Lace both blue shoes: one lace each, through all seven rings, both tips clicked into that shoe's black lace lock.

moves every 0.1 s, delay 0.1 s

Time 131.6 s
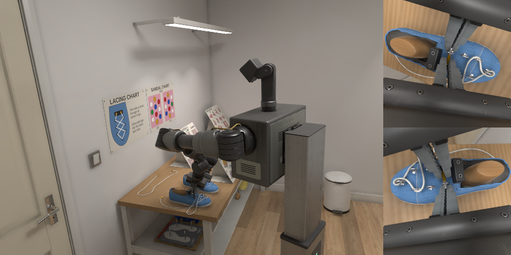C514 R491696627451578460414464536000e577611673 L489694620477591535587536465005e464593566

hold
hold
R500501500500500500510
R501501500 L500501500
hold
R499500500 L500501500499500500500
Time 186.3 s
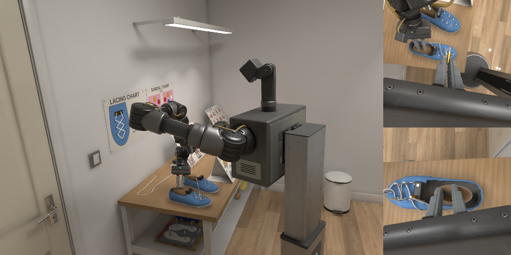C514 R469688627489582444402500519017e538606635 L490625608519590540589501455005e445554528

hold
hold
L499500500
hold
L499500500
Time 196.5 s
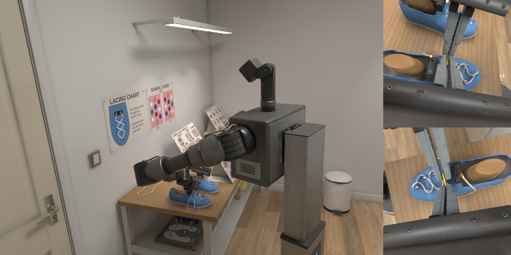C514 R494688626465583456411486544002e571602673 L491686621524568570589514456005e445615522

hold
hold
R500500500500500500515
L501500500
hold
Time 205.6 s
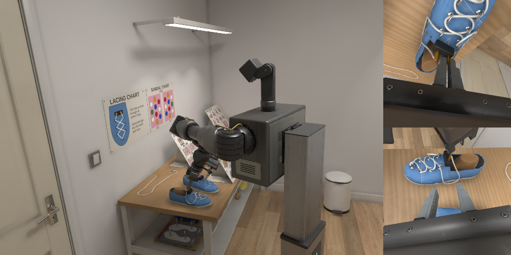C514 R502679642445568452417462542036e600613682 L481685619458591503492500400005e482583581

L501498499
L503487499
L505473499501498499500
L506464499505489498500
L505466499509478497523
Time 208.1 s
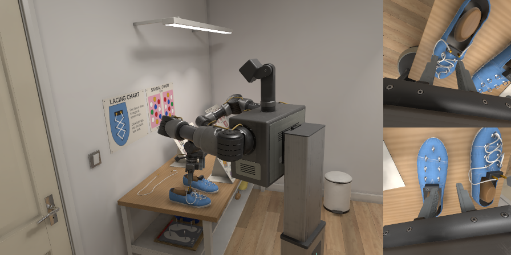C514 R504671655494599491477490403036e563574669 L486675617488599499509502600036e468578571

R499506509506451500500 L501501499504450496500e494504495
R499508509505450500500e491502493 L502503499503450495500e494504494
R500508508504451500500e495509497 L502502499503452495500
R500508506503454499500e496508497 L502502499502455496500
R500506506502464499500e497506498 L501501500501465497500
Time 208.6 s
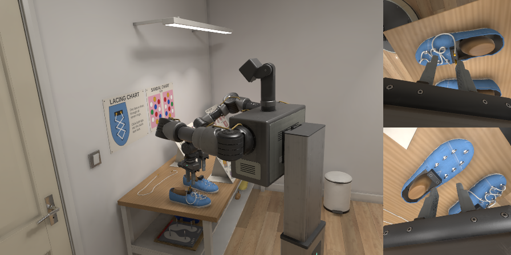C514 R504675659499600498556499417036e558572665 L486676617496600499432498574036e465580568

R499503504502476500500e499506500 L501501500501477498500
R499501501501489500500 L500499500501490499500
hold
L500500500500500500500
hold
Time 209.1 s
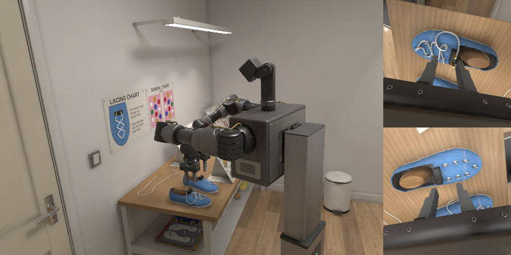C514 R504677660500600500583500444036e557575665 L487676617500600500411499545036e463583566

hold
hold
R496507510500500500492 L496505506500500500492
R492516519500501500500 L492511513
R492526518 L491519514
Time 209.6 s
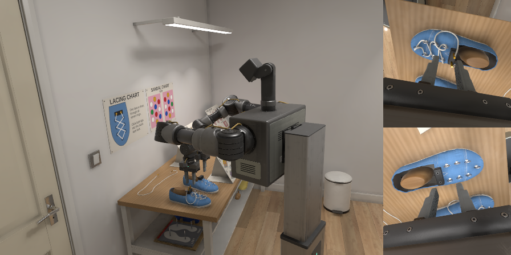C514 R503677661500600500583500444036e556575664 L486677617499600500411499545032e464583567

R496530509e497531497 L494523511500500499500
R499530502 L497525505
R501524500 L499524500
R500513499 L501520499
L501516499
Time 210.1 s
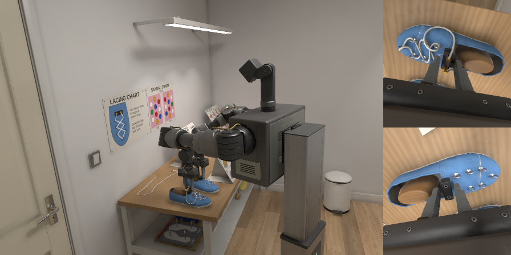C514 R502691666500600500582500443028e554588662 L483689622501600500411501545028e467591569

L500509500
R500500500500500500472 L500504500500500501472
hold
L500500500500500500500
hold
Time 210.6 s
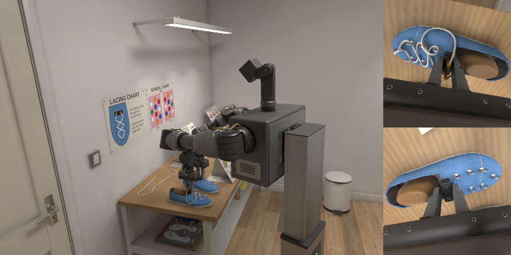C514 R501692666500600500582500443018e554589662 L484692622500600500411500545018e468594570

hold
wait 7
L499487498500500500500
L497475493500499500500
L492468481501494500500e478475482
R500499499 L488470466501491501500e469478469
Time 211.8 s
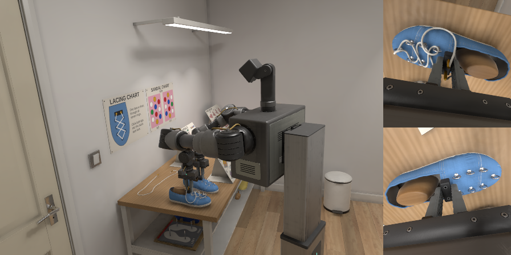C514 R501692666500600500582500443018e554589662 L483689621501600499410501544018e466592569

R498491493 L484476455500488501500e466483461
R495484485500499501500 L484481451500488500500
R490483472500497501500 L484483450500487500500
R487489462501496501500 L485483450500487501500e474484458
R486494454500496501500 L485482451500487501500e477477459
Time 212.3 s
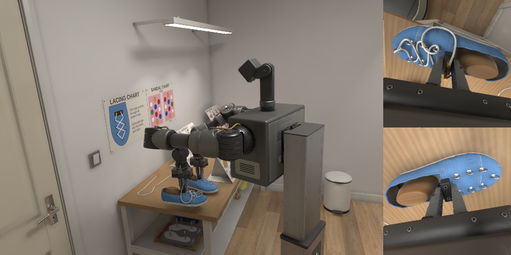C514 R500689663501600499582499443018e553586661 L477680603501600500404501529018e451586551

R485492454501496502500 L485483450500487501500e479477457
R486493455500496502500 L485483450500487501500
R486495455500496501500 L485483451500488501500
R486497454500496501500 L484483451500488501500
R485497455501496501500 L485484451500487500500
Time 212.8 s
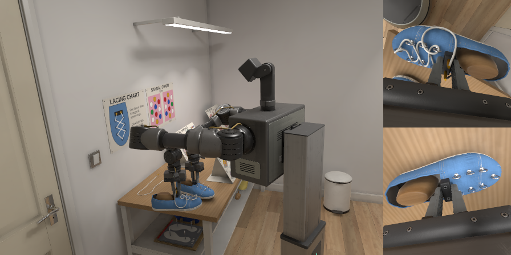C514 R492687640500600499586500450018e544586651 L468672577501600500400501505018e441578529

R486499458501497501500 L484483451500487501500
R489503463500497501500 L485484451500487501500e495488447
R494506477 L485483452500488501500e499484448
R499509491 L486483452500488501500e502482447
R501506501 L486483455500488501500e505485450
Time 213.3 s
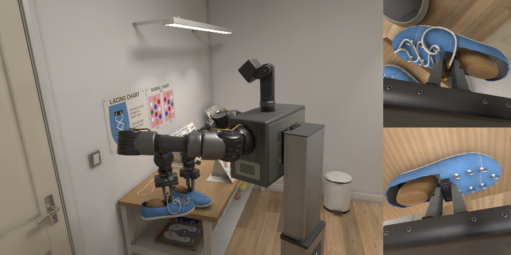C514 R485690621500600499589500454018e536589639 L459666554501600500401501483018e436573503

R502501501 L488486460500489501500e506491453
L491489470500492501500e506496465
L495492481500495501500e505498480
L498494492e503499493
Le501499497
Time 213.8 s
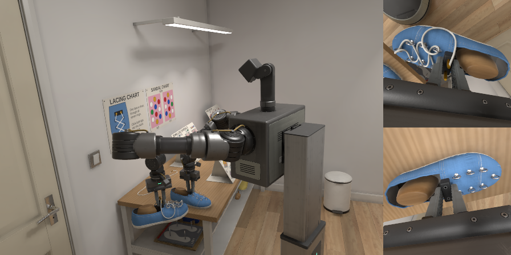C514 R485692621500600500589500454018e536591638 L453662537501600501405501468018e438570482

hold
hold
hold
hold
hold
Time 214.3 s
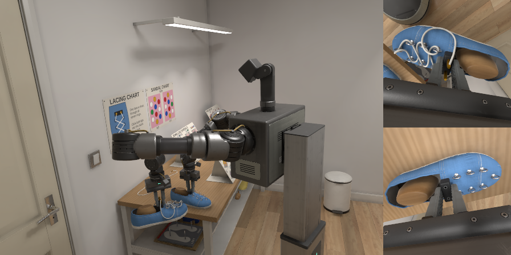C514 R485692621500600500589500454018e536591638 L453661536501600500406501467018e439570481

L503495501499500502500
hold
hold
hold
hold
R501501500501500500510
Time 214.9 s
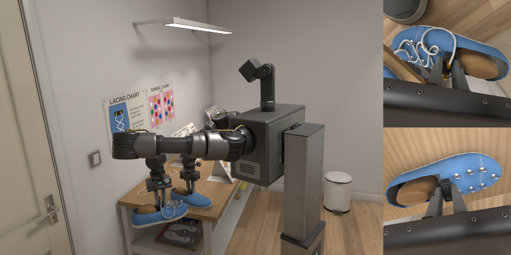C514 R486692621500600500589500454018e536591638 L453661536500600500406500467018e438570482

R501501500501500500509
hold
hold
R501497500
R501485500
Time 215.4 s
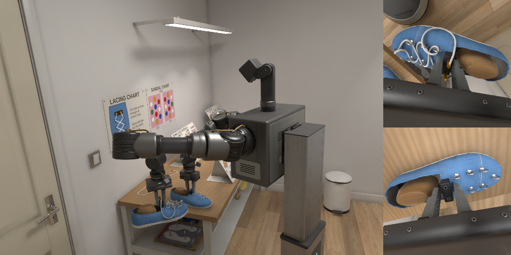C514 R485692621500600500589500454027e536591638 L453661536500600500406500467018e438570482

R501471500500502500500
R503460501499510500500
R505459503499520500523
R507471506500534500500
R509485507500545500500
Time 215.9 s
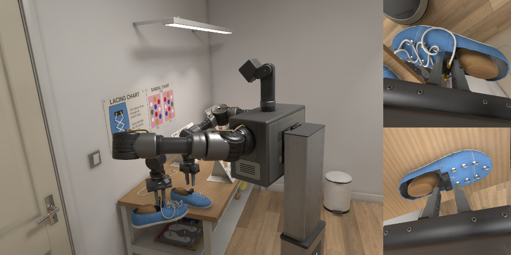C514 R486679621500600500582500443027e538582642 L453661536500600500406500467018e438570482

R511493508500552500500e508503515
R511495508499553500500e508498514
R510495508499553500500e507493512
R511494508499553500500e507494510 Le500498500
R511494508500553500500e508495510
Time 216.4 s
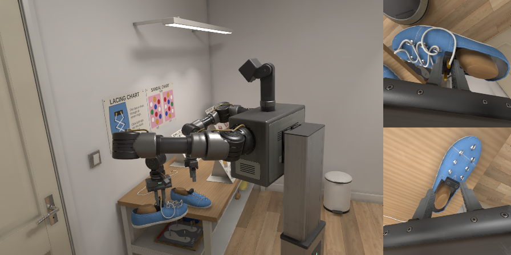C514 R490674625499600500515500401050e542581648 L453661536500600500406500467018e438569482

R510493508500553500500e507491509
R510495508500553500500e507494509
R511495508499553500500e508494509
R511494508499553500500e509496511
R511493508499553500500e508494509
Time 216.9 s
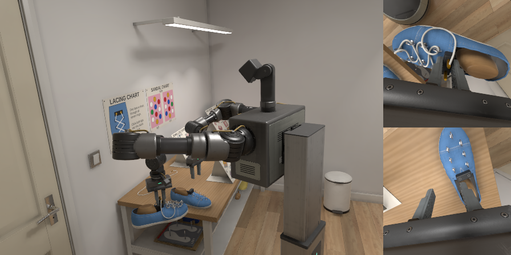C514 R495671629499600500432500427050e546578653 L453661536500600500406500467018e438570482

R511494508500553500500e508495509
R511494508500553500500e508493509
R511495508499552499500e508495509
R510495508499550500500e509497510
R508497506500538500500e506496506
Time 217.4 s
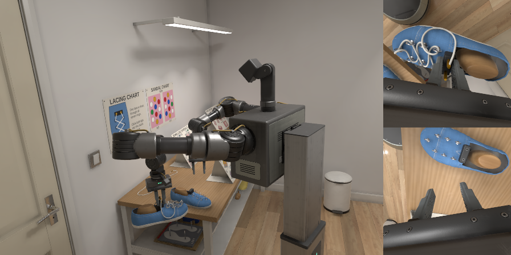C514 R500668633499600500400499507050e550575658 L453661536500600500406500467018e438570482

R506497504500526500500e503493502
R503497502500513500500
hold
hold
L501497500
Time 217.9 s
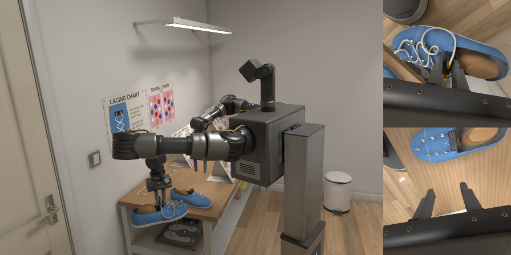C514 R502667634499600500411499546050e552573660 L453661536500600500406500467018e438570482

R501500500
hold
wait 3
R502499500 B499500497
B497500488
B493500474
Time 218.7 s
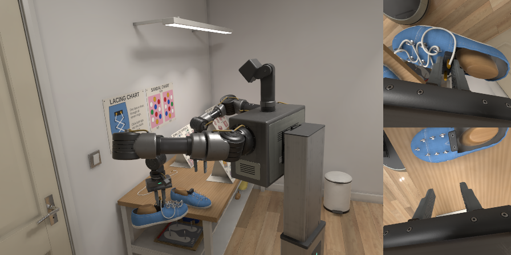C514 R502667634499600500411499545050e552573660 L453661536500600500406500467018e438570483

B489500460
R504500501 L503495502 B485501448
L503495502 B483501437
B481501430
R502499500 B479501425
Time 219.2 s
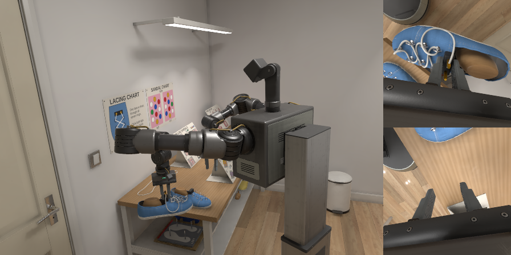C514 R522668642500600500419500558050e576573660 L459661552500600500402500482018e436570501

R501499500 B478502421
L501496499 B478502419
L502496500 B478502423
B480501430
B482501436
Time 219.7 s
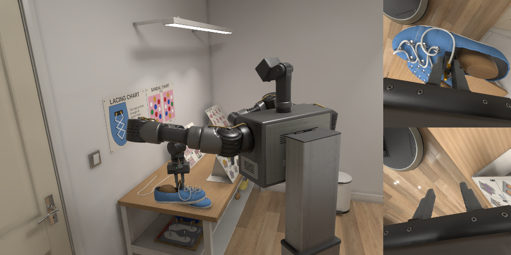C514 R561667647499600500438499578050e617573650 L476661579500600500400500509018e440570536

B485501446
L498497499 B488501456
R499500499 B492500471
L499497499 B495500484
R498500499 L499497498 B502500493
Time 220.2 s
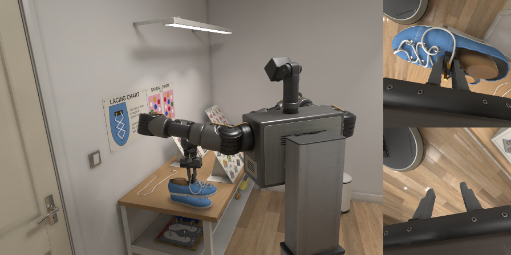C514 R587667645499600501453499588050e642573637 L491661593500600500404500527018e447570557

B514500492
R499500501 B529500485
B542499477
L502499508 B553499470
B561498466
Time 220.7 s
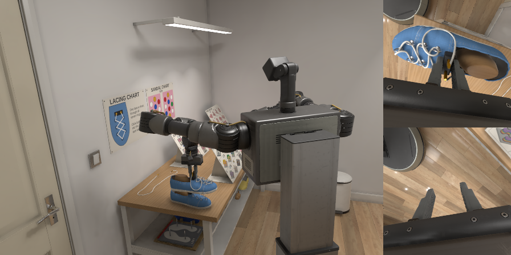C514 R590667654500600501457499590050e646573645 L492660605500600500405500531018e447570573

R503500501 B565498464
L501496500 B563498465
R501498497500500500500 B560498467
B552499471
B542499477
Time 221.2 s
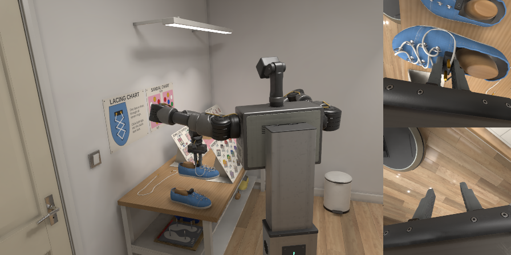C514 R602668684500600500467500595050e657573669 L499661647500600500409500542018e452570623

B529499484
R500498496 L500495495 B514500491
hold
hold
hold
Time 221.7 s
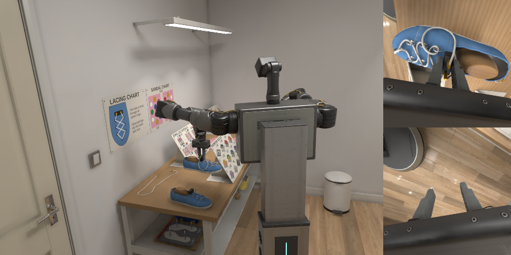C514 R610668699500600500473500596050e663573679 L505661670500600499412500548018e455570643

hold
hold
hold
hold
hold
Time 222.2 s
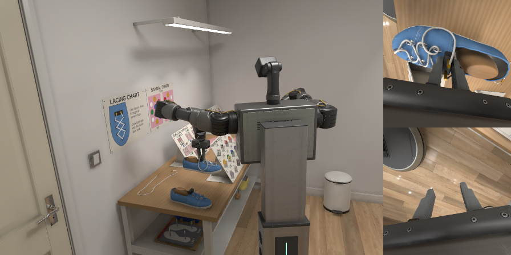C514 R610668699500600500473500596050e663573679 L505661669500600500412500547018e455570643

L500496498
hold
hold
hold
L501496499
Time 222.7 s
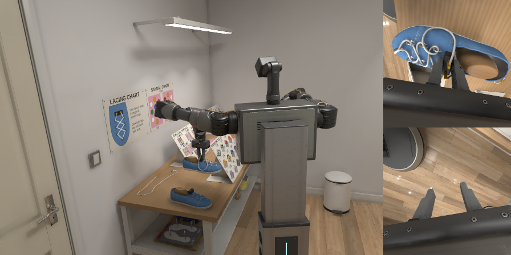C514 R610668698500600500473500596050e663573679 L505661668500600500412500547018e455570643

hold
L498504498
L493515499501499501500
L492526499
L495531500
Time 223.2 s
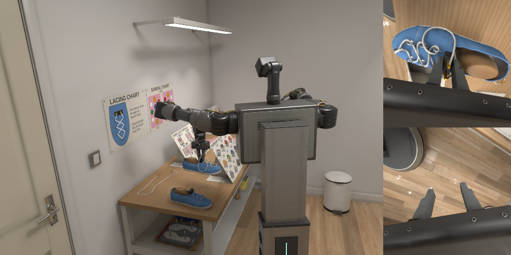C514 R610667698500600500473500596050e663573679 L504664668500600500412500547018e454572642

L499534499
L501535499
L501535499e504518508
L501534500e506518508
L500528499e504514506
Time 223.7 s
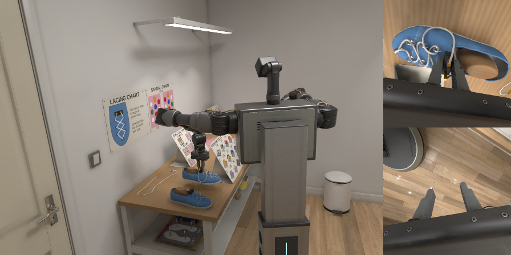C514 R610667698500600500473500596050e663573679 L503682668500600500412500547018e455583645

L500520499
L501510499
hold
hold
L500497499
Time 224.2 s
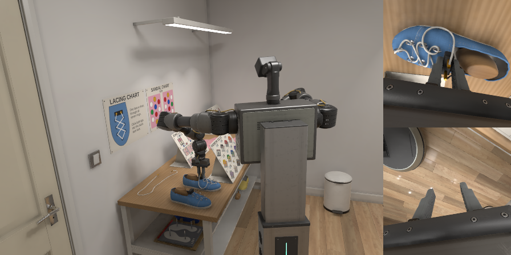C514 R610667698500600500473500596050e663573679 L503692668500600500412500547018e457588647

hold
hold
hold
L500500500500500500510
L500500500500500500509
hold
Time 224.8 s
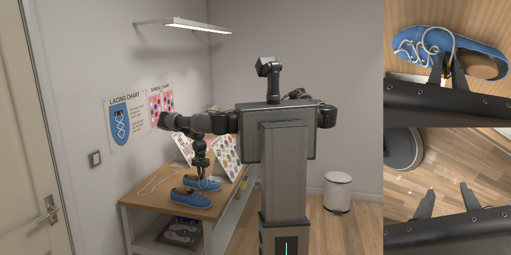C514 R610667698500600500473500596050e663573679 L503692668500600500411500547020e457588646

hold
L500496500
L500484499
L498471501501502501500
L491463506502508503500
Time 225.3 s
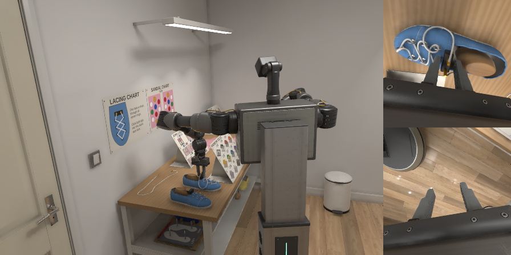C514 R610668698500600500473500596050e663573679 L503690668500600500411500547027e456587646

L479467513504517506500
L463485525508530510500
L450502534511540513500e488497484
L443512538512545516500
L442512540513546516500
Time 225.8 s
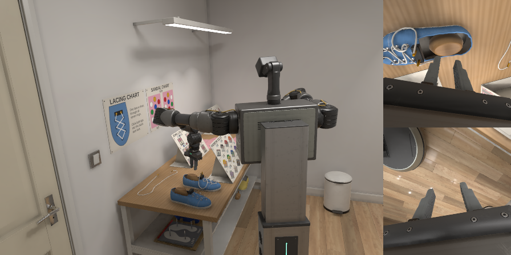C514 R610668698500600500473500596050e663573679 L487680679489598515441482578027e452580640

L444512539513545516500
L445511538512545517500
L444510538511543522500
L442510539510542527500e491517479
L442510540509540531500e496519488
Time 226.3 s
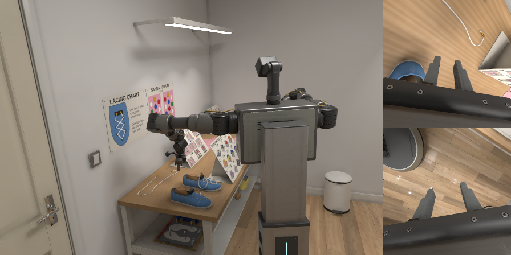C514 R610667698500600500473500596050e663573679 L461685698483588544517459590027e444585627

L441510539508538534500e499523493
L442509539509537535500e503521502
L444510538509536535500e506525505
L446510537508535534500e511529513
L452512533507531532500e515536516
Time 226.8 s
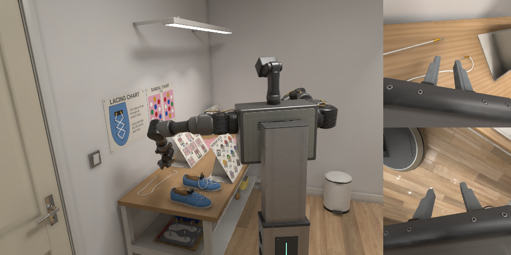C514 R610667698500600500473500596050e663573679 L433690718475568569583479552027e445595626

L469515523506522522500e516536514
L486518511504512511500
L496513503502504504500
L500505500
hold
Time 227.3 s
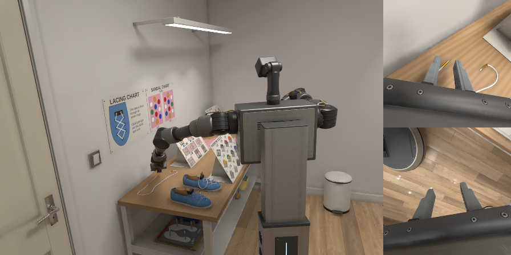C514 R610667698500600500473500596050e663573679 L422697726478557579596500527027e451609631

hold
hold
hold
hold
L500501501
hold
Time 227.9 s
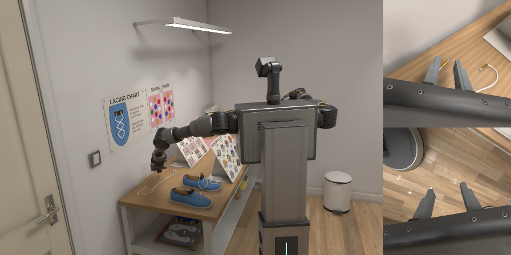C514 R610667698500600500473500596050e663573679 L422697726478557579596500527027e451610631

hold
hold
L498507505495495498500
L496514510491490496500
L496520516488487495500
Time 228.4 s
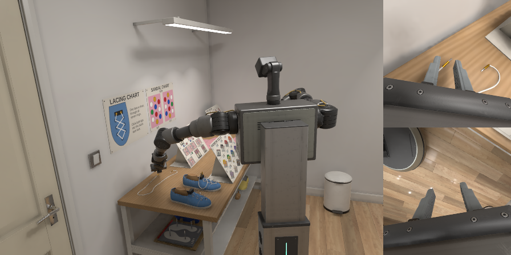C514 R610667698500600500473500596050e663573679 L422699727476560576595500531027e452610633

L496522515488486496500
L498519510492490497500
L499515503496495499500
L499508498
L500503498500499500473
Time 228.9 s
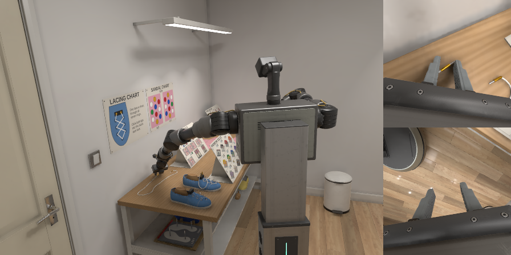C514 R610668699500600500473500596050e663573679 L420708732468571563589500545027e464617644

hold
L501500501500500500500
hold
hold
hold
